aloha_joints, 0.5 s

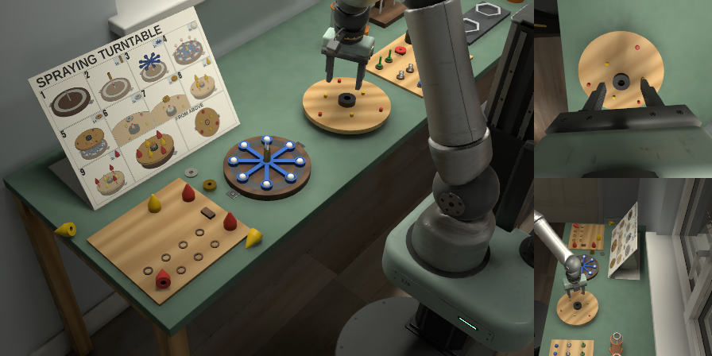R joints 87 21 -33 110 13 52 -145, -155 -424 111, -2 -1 -100, 32 -95 1, 62. Torso joints 356. Camera 882 282 978, -53 -49 -69, -68 73 1
[1.521, 0.364, -0.571, 1.915, 0.230, 0.907, -2.531, 0.57, 0.356]

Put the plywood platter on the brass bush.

[1.566, 0.386, -0.567, 1.887, 0.256, 0.937, -2.574, 0.57, 0.356]
